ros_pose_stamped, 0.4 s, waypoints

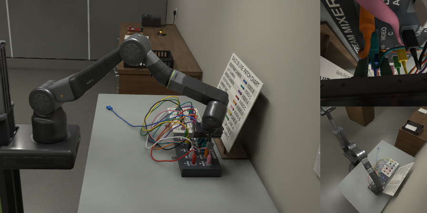R 692 -109 925, 0 61 -79, -100 0 0, 20. Base. Camera 369 -1478 1664, 9 91 -39, 100 -8 6
pose: {position: {x: 0.6920, y: -0.1089, z: 0.9250}, orientation: {x: -0.670, y: 0.668, z: 0.229, w: 0.228}}
gripper: {position: 0.0198}
base: {forward: 0.0000, left: 0.0000, turn_left: 0.000}

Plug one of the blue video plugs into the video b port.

pose: {position: {x: 0.6921, y: -0.1085, z: 0.9240}, orientation: {x: -0.671, y: 0.667, z: 0.228, w: 0.227}}
gripper: {position: 0.0318}
base: {forward: -0.0001, left: -0.0001, turn_left: -0.001}
